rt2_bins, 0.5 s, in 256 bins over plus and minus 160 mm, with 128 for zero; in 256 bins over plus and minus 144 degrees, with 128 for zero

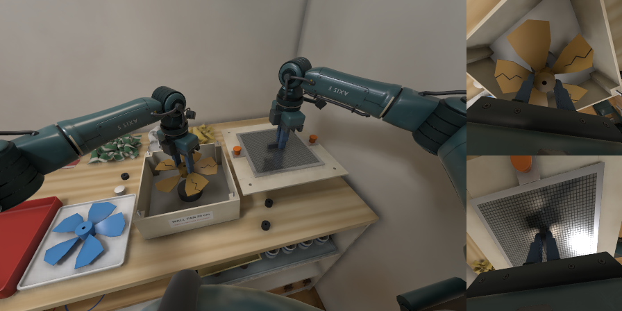R 534 -266 187, 0 0 -100, -100 -1 0, 9. L 550 37 138, 1 0 -100, -70 -71 0, 40. Base. Camera 113 -19 533, 74 -17 -65, -22 -98 0

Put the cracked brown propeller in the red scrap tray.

0 128 128 128 128 128 128 255 119 192 162 128 128 136 185 128 128 128
